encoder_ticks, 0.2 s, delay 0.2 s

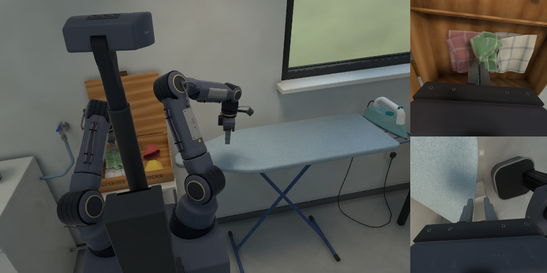R joints -45 41 -98 104 -147 -72 46, 375 -364 1042, 0 9 -100, -97 24 2, 22. L joints -28 63 -48 62 23 69 80, 606 165 935, -3 0 -100, -100 2 3, 2. Torso joints 539. Base. Camera -679 -96 1745, 84 -13 -53, -20 -98 -7
1532,2511,933,3229,372,1230,2571,22,1732,2766,1504,2758,2309,2830,2961,2,539,0,0,2048

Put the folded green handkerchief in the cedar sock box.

1532,2511,933,3229,372,1230,2571,22,1763,2805,1516,2706,2316,2832,2967,0,539,0,0,2048
